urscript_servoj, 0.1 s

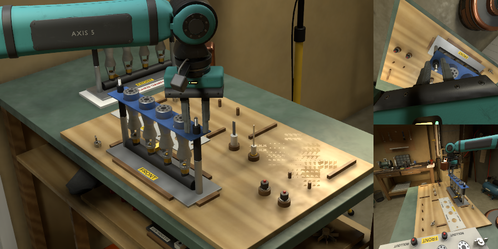R joints 16 3 88 0 88 -74, 669 -175 1034, 0 0 -100, -85 52 0, 25. Camera 218 -1101 1608, 37 79 -48, 89 -44 -5
servoj([0.2799, 0.0580, 1.5408, -0.0020, 1.5373, -1.2998])
rq_move(197)

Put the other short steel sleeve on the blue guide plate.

rq_move(180)
